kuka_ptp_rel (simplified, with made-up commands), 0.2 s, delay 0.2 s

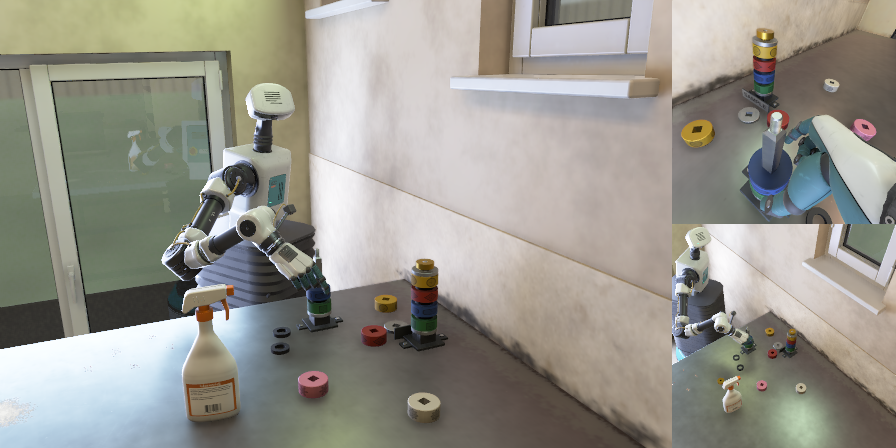R joints 31 56 110 64 -75 42, 560 -378 115, 11 46 -88, 97 -23 0, 53, tips 15 0 124, 15 93 125, 7 44 73, -10 40 64, -22 40 58. Torso joints 200. Base. Camera 1416 -1449 665, -57 78 -27, 81 58 -3

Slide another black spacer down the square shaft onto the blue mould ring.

PTP_REL {A1 -3.78, A2 4.98, A3 -6.29, A4 11.89, A5 3.86, A6 -14.12}
GRIP(42.2)
SET_thumb({thumb_x 0.1, thumb_y 2.3, thumb_z 0.0})
SET_index({index_x 0.0, index_y -1.8, index_z 0.0})
